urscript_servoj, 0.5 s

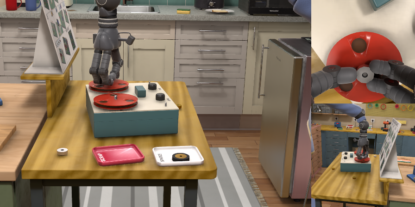R joints 127 20 -127 99 -63 30 85, 792 -83 98, 0 0 -100, 19 98 0, 15, tips 0 -20 158, 15 18 160, -15 16 159. Torso joints 549. Base. Camera 355 1443 512, 18 -94 -29, -98 -19 2
servoj([2.2084, 0.3510, -2.2092, 1.7216, -1.0952, 0.5274, 1.4918])
rq_move(229)
set_thumb([0.000, -0.020, 0.158])
set_index([0.015, 0.018, 0.160])
set_middle([-0.015, 0.016, 0.159])
set_torso([0.549])
set_base([0.000, 0.000, 0.0000])

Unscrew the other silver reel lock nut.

servoj([2.2842, 0.2900, -2.3497, 1.7312, -0.9388, 0.5876, 0.5326])
rq_move(254)
set_thumb([0.000, -0.014, 0.155])
set_index([0.015, 0.010, 0.157])
set_middle([-0.015, 0.011, 0.157])
set_torso([0.550])
set_base([0.000, 0.000, 0.0001])
